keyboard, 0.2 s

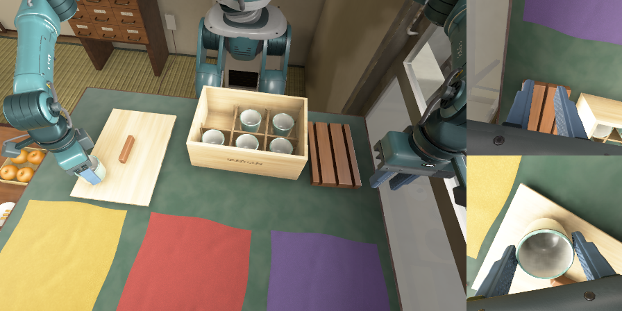R -340 543 290, 0 100 0, -59 0 81, 66. L 294 419 201, 0 100 0, -99 0 13, 26. Base. Camera 1342, 2 85 52, 100 -2 0

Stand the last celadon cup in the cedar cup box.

R> x7
